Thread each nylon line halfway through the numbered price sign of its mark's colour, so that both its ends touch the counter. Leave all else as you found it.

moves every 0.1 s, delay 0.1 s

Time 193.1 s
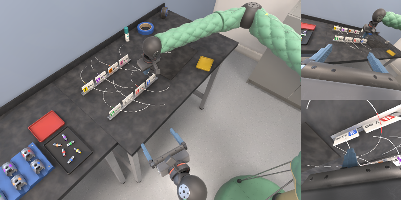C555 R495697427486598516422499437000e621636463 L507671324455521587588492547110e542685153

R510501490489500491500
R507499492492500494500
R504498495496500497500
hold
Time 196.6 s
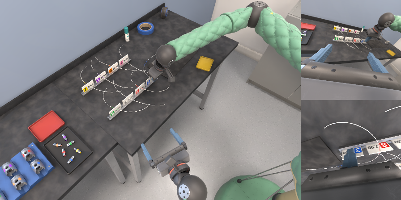C555 R505698418476595520434499425000e629636466 L507671324455521587588492547110e542685153

R511498493501491501500
R517497489502486502500
R523497487502483503500
R526498488502481503500
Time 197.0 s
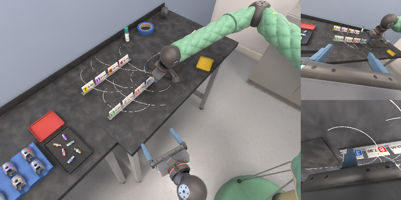C555 R510698415471594518446499416000e637636468 L507671324455521587588492547110e542685153

R526499489501480503500
R527500490501479504500
R527501492501480504500
R528501494501480504500
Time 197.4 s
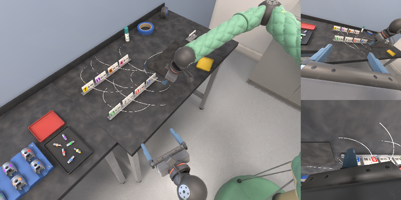C555 R520698411462592510472499404000e651636471 L507671324455521587588492547110e542685153

R528502495501480503500
R529504497500480504500
R528505499500480504500
R528505502499480504500
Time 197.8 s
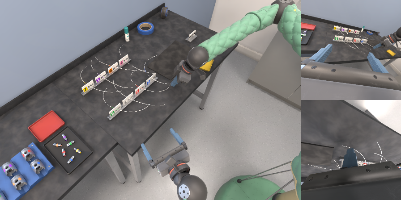C555 R532700410456590500500499400000e667635472 L507671324455521587588492547110e542685153

R527506503499480503500
R526506504499481504500
R522506504499484503500
R516504503499488502500
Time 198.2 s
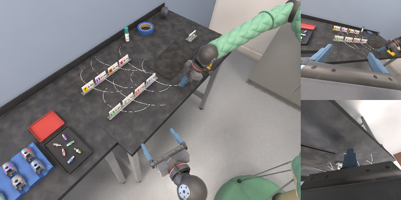C555 R542703411453587486527499404000e683632471 L507671324455521587588492547110e542685153

R508502501500493501500
R503500500
R501499499500500500540
R501498499500500500540
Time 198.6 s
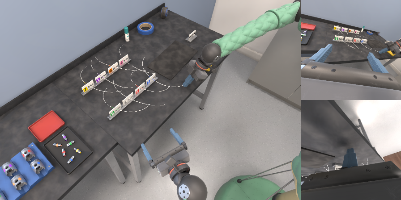C555 R545705412453587482535499406000e685632470 L507671324455521587588492547110e542685153

R501498499500500500540
R501498499500500500539
hold
hold
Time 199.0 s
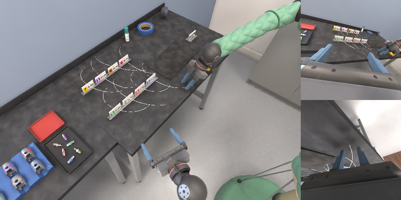C555 R545704412453586481535499406044e685632470 L507671324455521587588492547110e542685153

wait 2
R501491499
R501481499500500500540
R500467498500502500540
R499458496500504499540
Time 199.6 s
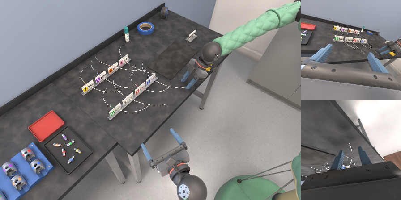C555 R545700412453587482535499406044e686631470 L507671324455521587588492547110e542685153

R497453493501509498540
R495453490501513497540
R493456488500517497526
R492457487500519497500
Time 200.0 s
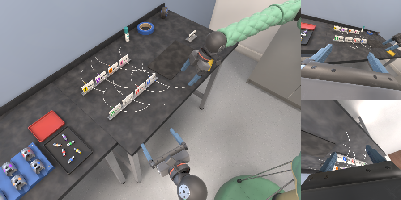C555 R544682409454588489521499402109e681631471 L507671324455521587588492547110e542685153

R492456486500520497500
R493458486501519497500
R494459487501518496500e459494501 Le499500501
R495462488500517496500
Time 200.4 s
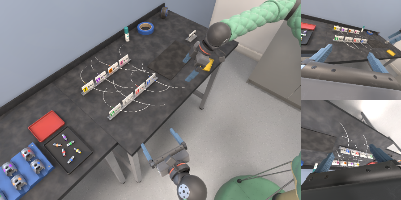C555 R541665404456590501494499400110e668630472 L507671324455521587588492547110e542685153

R496468490500514497500
R497477492501510498500
R499491497
R500495498500501500500
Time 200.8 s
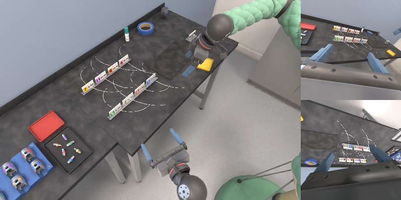C555 R539655401461592509477500403110e659628471 L507671324455521587588492547110e542685153

hold
hold
hold
hold
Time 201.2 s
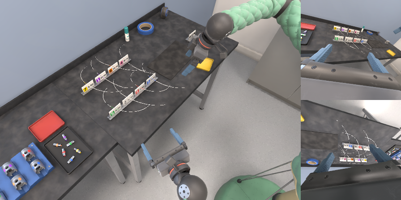C555 R539655401461592509477499403110e659628471 L507671324455521587588492547110e542685153

hold
hold
hold
hold
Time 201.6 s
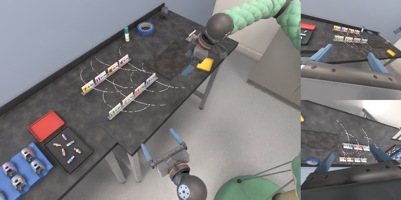C555 R539655401461592509477499403110e659628471 L507671324455521587588492547110e542685153

hold
hold
hold
hold
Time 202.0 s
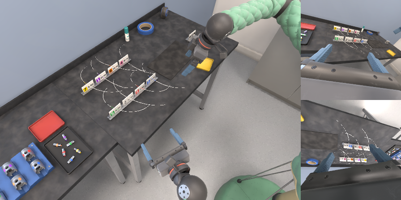C555 R539655401461592509477499403110e659628471 L507671324455521587588492547110e542685153

done
